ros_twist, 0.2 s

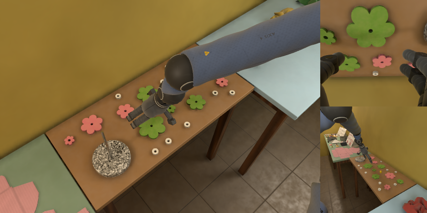R 497 -720 93, 34 -28 -90, 71 70 5, 107, tips 0 -66 177, 15 63 178, -15 63 178. Base. Camera 378 -192 893, 8 -57 -82, -99 -13 0

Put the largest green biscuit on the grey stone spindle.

twist: {linear: {x: -0.002, y: -0.006, z: -0.095}, angular: {x: -0.01, y: -0.04, z: -0.08}}
gripper: {position: 0.109}
thumb: {thumb_x: 0.000, thumb_y: 0.000, thumb_z: 0.000}
index: {index_x: 0.000, index_y: 0.000, index_z: 0.000}
middle: {middle_x: 0.000, middle_y: 0.000, middle_z: 0.000}
cmd_vel: {linear: {x: 0.000, y: 0.000}, angular: {z: 0.00}}
